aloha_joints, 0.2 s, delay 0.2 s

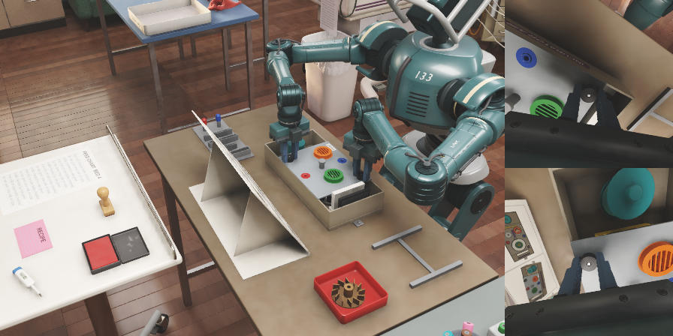R joints 83 38 -85 110 -95 93 -21, 419 -129 91, 0 -1 -100, -100 -4 0, 24. L joints 83 25 -88 130 -95 94 122, 282 47 92, 0 0 -100, -30 95 0, 24. Torso joints 391. Base. Camera 1047 1027 1008, -32 -74 -59, -90 43 -4
[1.454, 0.434, -1.530, 2.263, -1.657, 1.634, 2.128, 0.22, 1.453, 0.668, -1.485, 1.920, -1.656, 1.621, -0.365, 0.22, 0.391, 0.000, 0.000, 0.000]

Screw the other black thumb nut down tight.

[1.474, 0.436, -1.548, 2.262, -1.648, 1.613, 1.152, 0.00, 1.433, 0.664, -1.459, 1.919, -1.668, 1.636, 0.615, 0.00, 0.391, 0.000, 0.000, 0.000]
